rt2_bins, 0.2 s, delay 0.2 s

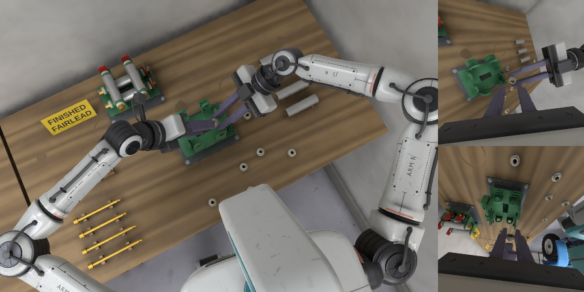R 481 -37 161, -11 69 -71, -99 -17 0, 23. L 468 10 193, 10 -68 -73, -7 -73 68, 32. Base. Camera 187 57 1128, 23 -7 -97, -32 -95 -1

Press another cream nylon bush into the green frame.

0 130 121 122 100 124 126 255 108 131 112 149 125 110 190 128 128 128
